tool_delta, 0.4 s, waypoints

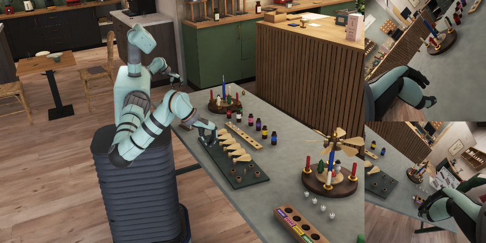R 35 617 1025, 0 100 0, 100 0 -1, 0, tips 12 36 104, 18 44 105, 3 41 105. L -116 814 2133, 1 100 -1, -99 1 -12, 30, tips 12 -18 104, 18 -60 105, 4 -61 105. Base. Camera 928, -4 45 89, 100 10 0

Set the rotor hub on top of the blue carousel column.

R500499500500500500500t500504499i500498499m500499499 L487592542499500494501t500500500i500500500m500500500 B500500500
